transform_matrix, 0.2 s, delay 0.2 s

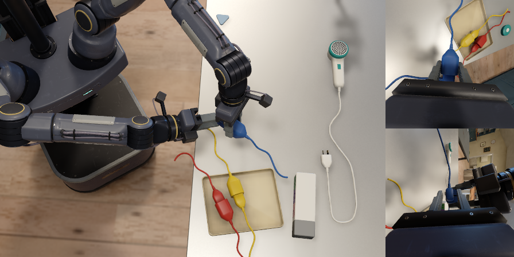R 562 335 180, 17 91 -36, 14 34 93, 35. L 598 364 171, 25 -10 -96, 51 -83 22, 39. Camera 997 73 1401, -34 15 -93, 49 87 -4
right matrix: -0.975 0.142 0.174 0.562 0.213 0.343 0.915 0.335 0.070 0.929 -0.365 0.180; gripper: 0.035
left matrix: 0.822 0.511 0.250 0.598 0.548 -0.830 -0.104 0.364 0.155 0.223 -0.963 0.171; gripper: 0.039

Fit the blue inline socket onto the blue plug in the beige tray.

right matrix: -0.975 0.147 0.165 0.552 0.207 0.348 0.914 0.281 0.077 0.926 -0.370 0.201
left matrix: 0.841 0.471 0.267 0.610 0.509 -0.856 -0.090 0.364 0.186 0.211 -0.960 0.164; gripper: 0.001
